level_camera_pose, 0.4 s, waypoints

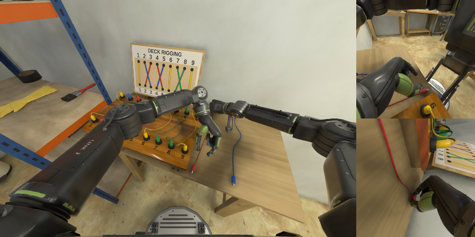R 227 511 561, 25 71 65, -93 0 36, 3, tips 15 34 125, 15 61 127, 6 44 74, -10 40 66, -21 39 60. L 100 419 232, -34 73 -59, -87 0 50, 15, tips 15 -25 124, 15 -68 125, 7 -43 74, -10 -40 67, -21 -39 60. Base. Head 0 46. Camera 525, 0 72 69, 100 0 0
R557628390525571565407500536003t500500500i500500500m500500500r500500500l500500500 L525605308466573441413500550015t500500500i500500500m500500500r500500500l500500500 B500500500 E500500

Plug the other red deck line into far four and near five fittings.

R557626389525572565407500536000t503526490i505475489m500500495r500500495l501501495 Lm499500500
